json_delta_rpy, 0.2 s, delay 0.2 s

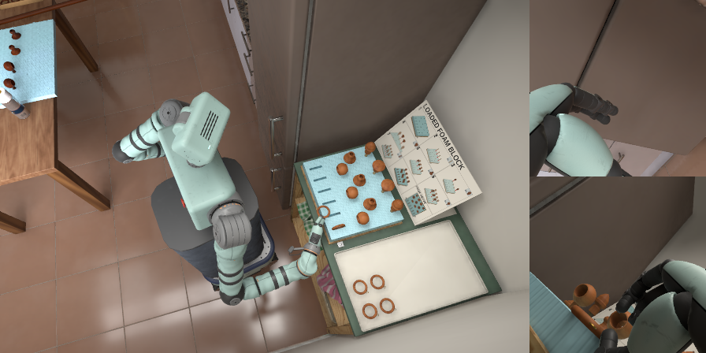R 366 -262 897, 66 54 -52, 40 34 85, 11, tips 14 23 90, 14 56 91, 5 36 62. L 82 384 692, 17 29 -94, -98 8 -16, 81, tips 13 10 103, 18 -89 104, 3 -90 105. Base. Camera 24 -556 2216, 15 39 -91, 90 -43 -3

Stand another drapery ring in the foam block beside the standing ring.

{"right": {"position": {"x": 11.1, "y": 7.3, "z": -7.1}, "rotation": {"roll": -0.2, "pitch": 0.1, "yaw": 0.0}}}
